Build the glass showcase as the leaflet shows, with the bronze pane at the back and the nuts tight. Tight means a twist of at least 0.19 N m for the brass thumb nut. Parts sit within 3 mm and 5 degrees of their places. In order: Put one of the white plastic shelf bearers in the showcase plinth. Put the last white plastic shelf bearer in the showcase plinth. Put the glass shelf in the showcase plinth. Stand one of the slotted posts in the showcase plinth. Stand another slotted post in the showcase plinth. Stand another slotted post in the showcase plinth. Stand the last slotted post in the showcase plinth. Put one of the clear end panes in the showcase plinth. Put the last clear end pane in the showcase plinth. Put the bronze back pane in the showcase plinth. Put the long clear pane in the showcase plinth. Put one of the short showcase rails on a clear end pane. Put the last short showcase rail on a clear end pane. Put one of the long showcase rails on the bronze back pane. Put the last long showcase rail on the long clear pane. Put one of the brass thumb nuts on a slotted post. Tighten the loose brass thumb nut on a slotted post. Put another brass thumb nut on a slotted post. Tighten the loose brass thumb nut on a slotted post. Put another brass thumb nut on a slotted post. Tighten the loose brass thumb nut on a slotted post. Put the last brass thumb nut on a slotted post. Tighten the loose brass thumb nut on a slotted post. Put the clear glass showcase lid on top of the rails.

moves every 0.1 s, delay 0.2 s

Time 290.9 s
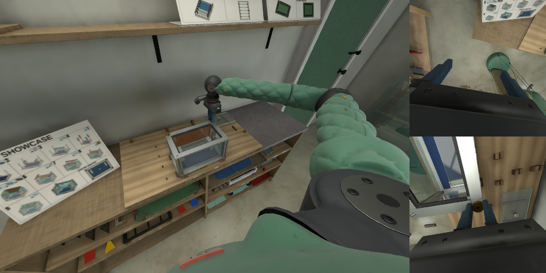C543 R507623415500600500458500591024e626568370 L314527258500600500589500545110e336501136 E473543

R502499499499555500500
R502499498499555500500
R502499498499554500500
R501499498499554500500e495503503
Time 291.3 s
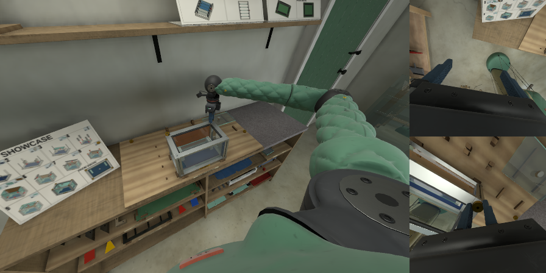C543 R507623415499600500540500592024e626568370 L314527258500600500589500545110e336501136 E473543

R501499498499555500500
R501499498499555500500
R501499498499555500500e497503502
R501499498499556500500
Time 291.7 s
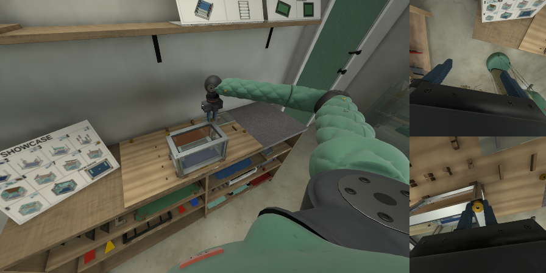C543 R507623415500600500595500532024e626570370 L314527258500600500589500545110e336501136 E473543

R501499498499555500500
R501499498499555500500
R501499498499555500500e497503502
R501499498499554500500
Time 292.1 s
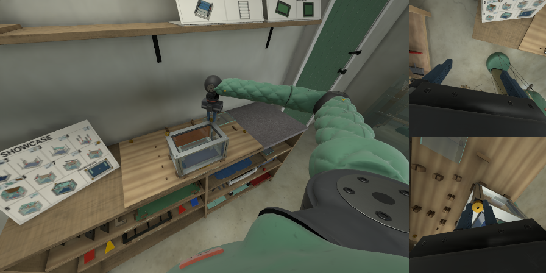C543 R507623415500600500587500451024e625571370 L314527258500600500589500545110e336501136 E473543

R501499498499553500500
R501499498499538500500
R501499498500519500515
R501499499500489500510
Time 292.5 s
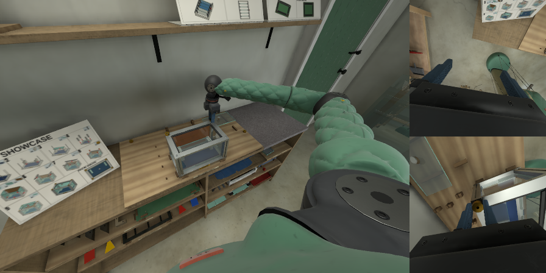C543 R507623415500600500524500403024e626572370 L314527258500600500589500545110e336501136 E473543

R501499499499462501500e496497503
R501498499500450501500
R501498499500447500500
R501499499500448500500
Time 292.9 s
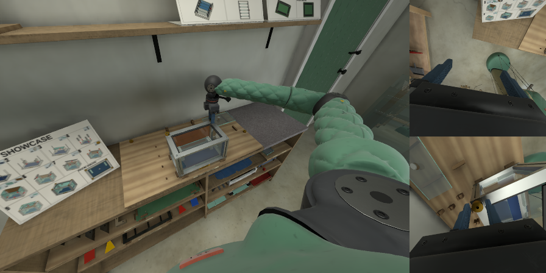C543 R507623415499600500534500406034e626571370 L314527258500600500589500545110e336501136 E473543

R501499500500448500500
R502499500501448500500e496497503
R501499500501449501500
R501499499500449501500
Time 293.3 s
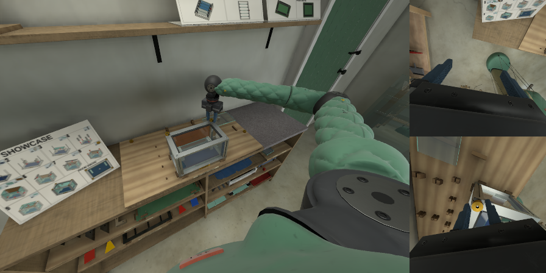C543 R507623415500600499591500459034e625571370 L314527258500600500589500545110e336501137 E473543

R502499499500450500500
R502499499500448500500
R501499499500448500500e497496503
R501499499500448501500
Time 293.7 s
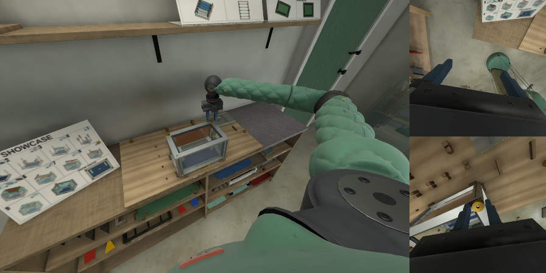C543 R507623415500600500594500534034e626570370 L314527258500600500589500545110e336501137 E473543

R501498500501448501500
R501499500501449500500
R501499499500449500500
R501499499500449500500
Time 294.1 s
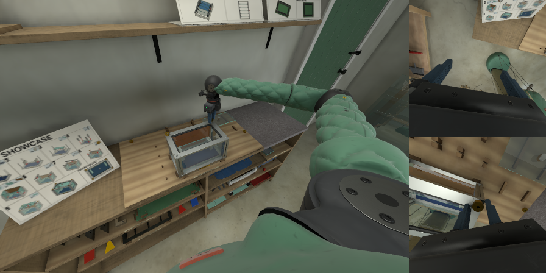C543 R507623415499600500542500591034e626568370 L314527258500600500589500545110e336501137 E473543

R502499500500448501500e498497502
R502499500500448501500
R501498499501450500500
R501499499501449500500
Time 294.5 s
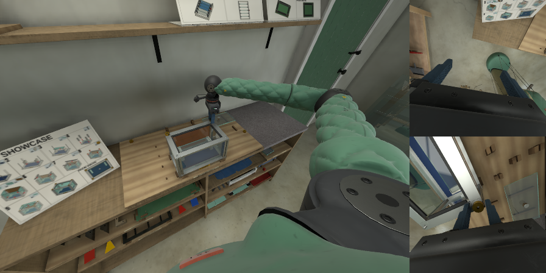C543 R507623415499600500464500593034e626567371 L314527258500600500589500545110e336501137 E473543

R501499500500449500500
R501499500500449500500e496498503
R501499499500452500500
R502498499500470500500
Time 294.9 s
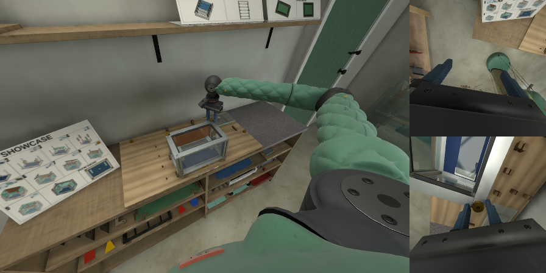C543 R507623415500600500409500542034e626567371 L314527258500600500589500545110e336501137 E473543

hold
hold
R501499500500500500500
hold
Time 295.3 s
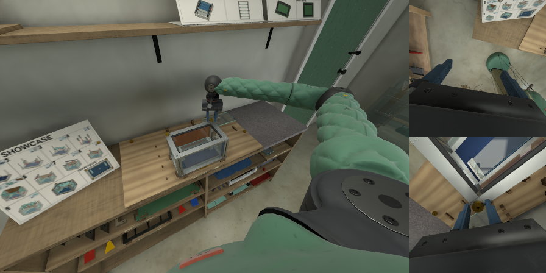C543 R507623415500600500400500497034e626566371 L314527258500600500589500545110e336501137 E473543

R501499499500504500466
R501499499500523500500
R501499499500544500500
R501499499500553500500e497502502
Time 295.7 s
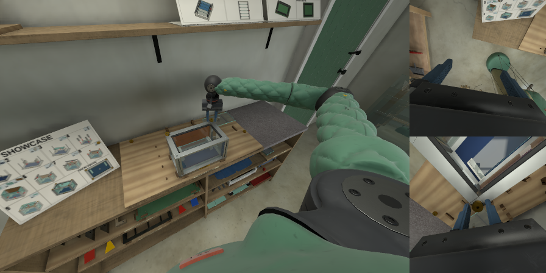C543 R507623415500600500400500499034e626566371 L314527258500600500589500545110e336501137 E473543

R501499499500554500500
R502499499500554500500
R502499499500554500500
R502499499500555500500e497502502
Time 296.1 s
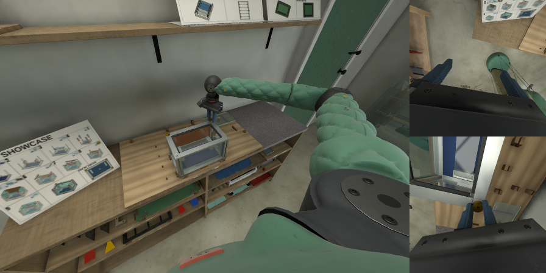C543 R507623415500600500426500567022e626567371 L314527258500600500589500545110e336501137 E473543

R502499499500554500500
R502499499500555500500
R502499499499556500500
R502499498499555500500e497502502
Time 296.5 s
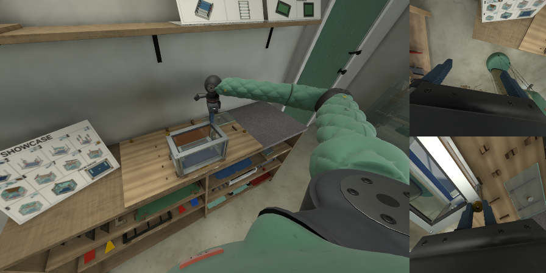C543 R507623415500600500498500600022e626568370 L314527258500600500589500545110e336501136 E473543

R502499498499554500500
R502499498499555500500
R502499498499555500500
R501499498499554500500e497503502
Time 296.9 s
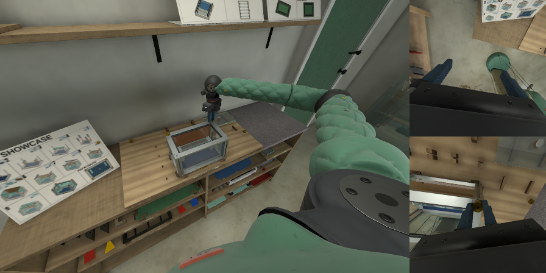C543 R507623415500600500573500568022e626569370 L314527258500600500589500545110e336501136 E473543

R501499498499555500500
R501499498499554500500
R501499498499554500500
R501499498499555501500e496503502
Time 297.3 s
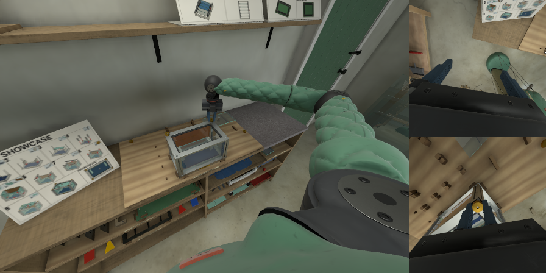C543 R507623415500600500600500490022e626570370 L314527258500600500589500545110e336501136 E473543

R501499498499554501500
R501499498499554500500
R501499498499553500500
R500499498499538500500
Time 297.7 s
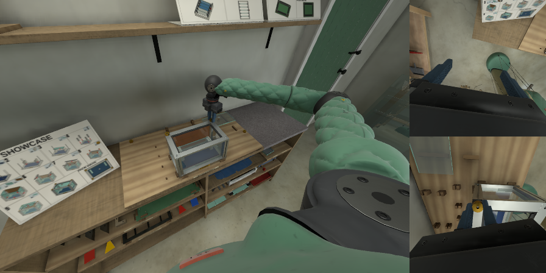C543 R507623415500600500561500420022e626571370 L314527258500600500589500545110e336501136 E473543

R500499498499518500514
R500499498499488500512e497497503
R500499499500460500500
R501499500500448501500
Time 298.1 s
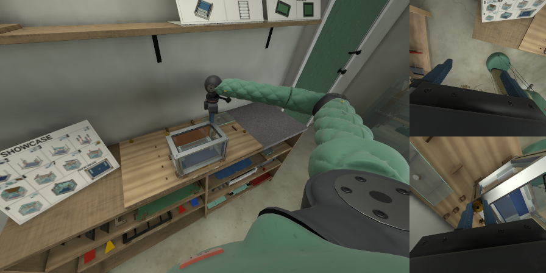C543 R507623415500600500509500400026e625572370 L314527258500600500589500545110e336501136 E473543

R502499500500446501500
R502499500500447500500
R502499499500447500500
R501499499500445500500e497497503
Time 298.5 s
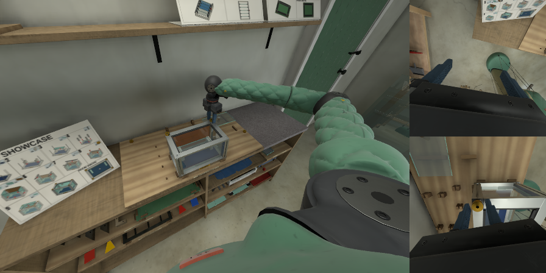C543 R507623415499600500571500429034e626571370 L314527258500600500589500545110e336501137 E473543

R501499499501447500500
R501498499501447501500
R502499499500446501500
R502499500500446500500e496498503
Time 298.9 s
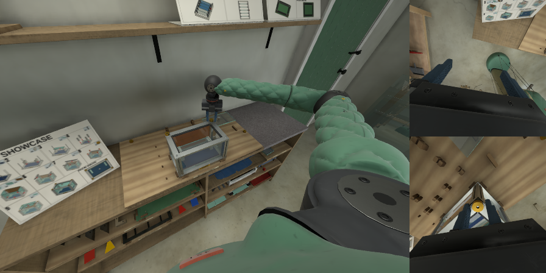C543 R507623415500600500600500503034e625570370 L314527258500600500589500545110e336501137 E473543

R501499500500447500500
R501499499500446500500
R501499499501446501500
R501499499501448501500e498496502
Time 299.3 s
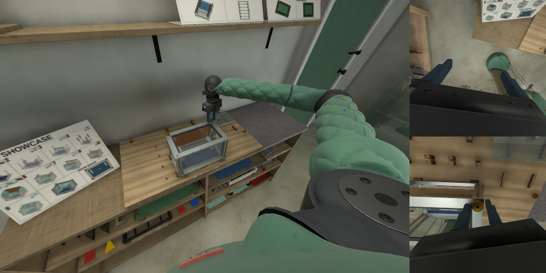C543 R507623415500600499566501575034e626569371 L314527258500600500589500545110e336501137 E473543

R501499499500447500500
R501498500500445500500
R501499500500447500500
R502499500500448500500
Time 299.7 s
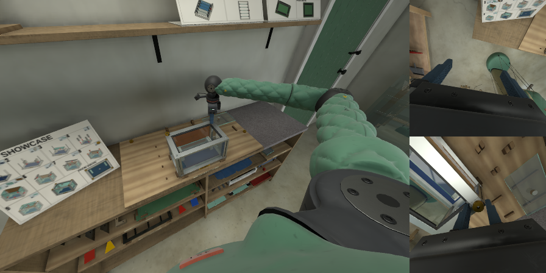C543 R507623415500600500490500599034e626567371 L314527258500600500589500545110e336501137 E473543

R501499499500446501500
R501499499500447501500e498498502
R502499499501447500500
R502498500501447500500
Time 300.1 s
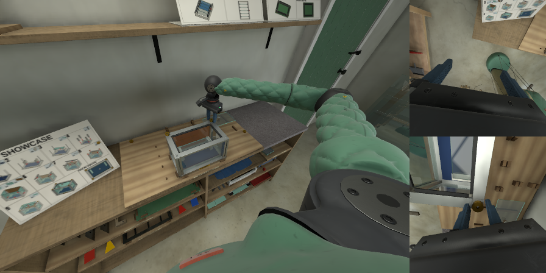C543 R507623415499600499420500561034e626567371 L314527258500600500589500545110e336501137 E473543

R501499500500450500500
R501499499500470500500
R501499499500489500500
hold
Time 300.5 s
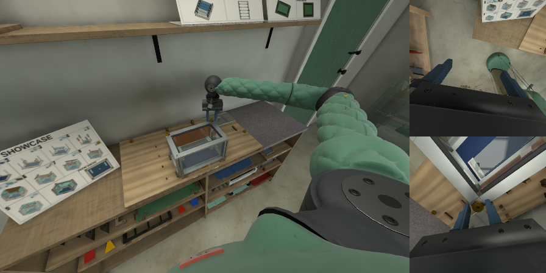C543 R507623415500600500401500486034e626566371 L314527258500600500589500545110e336501137 E473543

hold
R501499499500524500466e496498503
R501499500500547500500
R502499500500554500500
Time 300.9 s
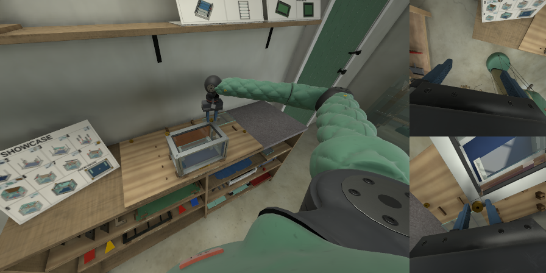C543 R507623415500600500403500477034e626566371 L314527258500600500589500545110e336501137 E473543

R501499499500554500500
R501499499500554500500
R501499499500555500500
R501499499500556500500e497502502
